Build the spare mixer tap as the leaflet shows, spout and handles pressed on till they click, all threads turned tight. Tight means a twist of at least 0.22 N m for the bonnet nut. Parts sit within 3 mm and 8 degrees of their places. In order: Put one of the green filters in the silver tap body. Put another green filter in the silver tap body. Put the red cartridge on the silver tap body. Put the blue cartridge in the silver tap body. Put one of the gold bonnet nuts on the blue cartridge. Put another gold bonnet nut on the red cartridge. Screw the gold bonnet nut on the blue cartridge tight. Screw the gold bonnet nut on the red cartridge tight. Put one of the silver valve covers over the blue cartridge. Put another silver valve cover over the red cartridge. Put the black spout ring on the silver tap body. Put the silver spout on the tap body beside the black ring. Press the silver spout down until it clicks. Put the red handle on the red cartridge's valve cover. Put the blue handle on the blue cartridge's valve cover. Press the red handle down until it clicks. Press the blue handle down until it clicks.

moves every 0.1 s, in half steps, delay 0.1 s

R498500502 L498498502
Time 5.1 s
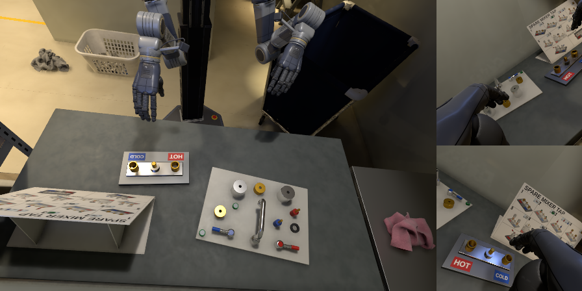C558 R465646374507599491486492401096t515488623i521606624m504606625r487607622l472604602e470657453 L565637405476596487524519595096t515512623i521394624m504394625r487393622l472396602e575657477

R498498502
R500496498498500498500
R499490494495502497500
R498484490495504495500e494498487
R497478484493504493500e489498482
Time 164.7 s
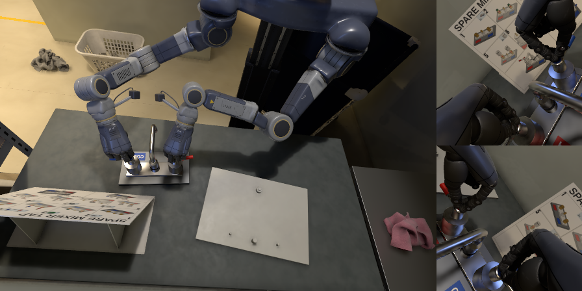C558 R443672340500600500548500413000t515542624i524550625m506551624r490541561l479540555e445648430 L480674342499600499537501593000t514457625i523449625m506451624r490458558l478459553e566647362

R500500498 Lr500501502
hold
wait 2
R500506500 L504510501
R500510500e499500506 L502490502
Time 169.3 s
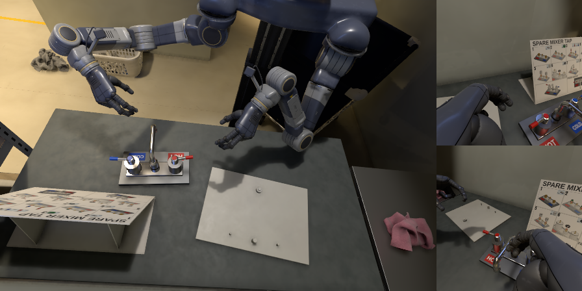C558 R443646377561577517525501403070t515504624i524589625m507589625r490540566l479539559e443639451 L519646351436577507511500599071t515496624i524411626m506411625r490460566l478461560e599673370

R503498504
L502498502
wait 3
R505498503 L505500503
L507500505
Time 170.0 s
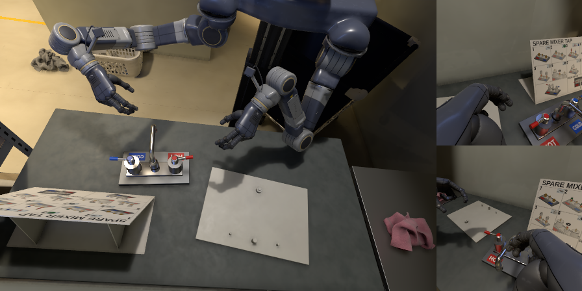C558 R443646378563576517525501403070t515504624i524589625m507589625r490540566l479539559e443639452 L519646351436577507511500599071t515496624i524411626m506411625r490460566l478461560e598672370

hold
hold
hold
hold
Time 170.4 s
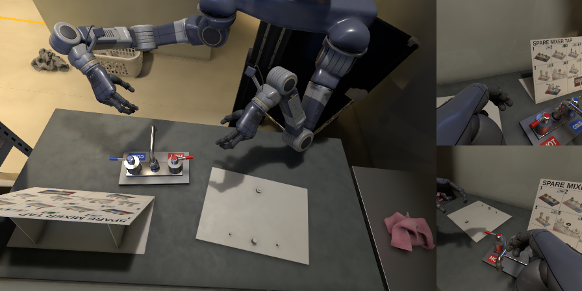C558 R443646379562576517525501403070t515504624i524589625m507589625r490540566l479539559e443639452 L520646351436577507511500599071t515496624i524411626m506411625r490460566l478461560e599673370

hold
L502498502
hold
hold
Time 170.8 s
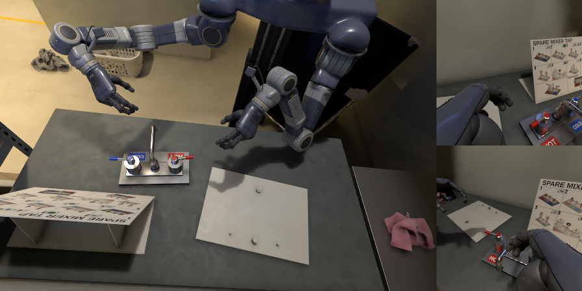C558 R443646379562576517525501403070t515504624i524589625m507589625r490540566l479539559e443639452 L520646351436577507511500599071t515496624i524411626m506411625r490460566l478461560e599673370

hold
hold
hold
hold
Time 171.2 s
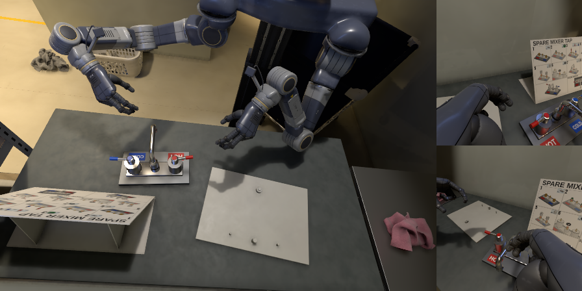C558 R443646379562576517525501403070t515504624i524589625m507589625r490540566l479539559e443639452 L520646351436577507511500599071t515496624i524411626m506411625r490460566l478461560e599673370

done
